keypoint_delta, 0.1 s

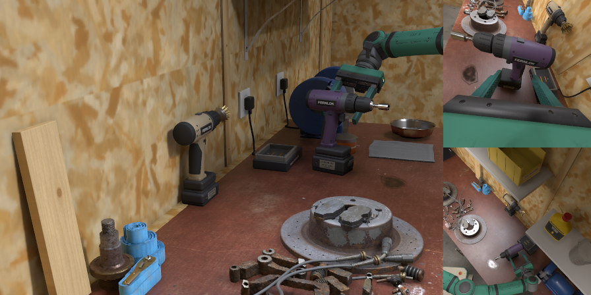R 326 324 1402, -53 64 -56, -79 -12 61, 86. Camera 1375, -1 28 96, 100 3 0

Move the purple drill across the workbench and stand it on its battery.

R494509492482498514516503487
